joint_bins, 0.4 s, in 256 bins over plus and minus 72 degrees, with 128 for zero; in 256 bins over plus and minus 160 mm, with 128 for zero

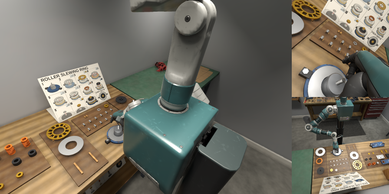R joints 37 59 -73 132 14 -71 79, 412 -127 80, 2 7 -100, 100 1 2, 73, tips 16 -13 123, 15 106 124, 6 45 79, -11 41 73, -21 39 72. Torso joints 819. Base. Camera -78 294 757, 49 -66 -57, -75 -65 11

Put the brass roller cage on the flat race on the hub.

129 123 129 125 129 126 128 160 127 136 130 128 122 130 128 128 127 128 128 126 128 128 127 128 128 128 128
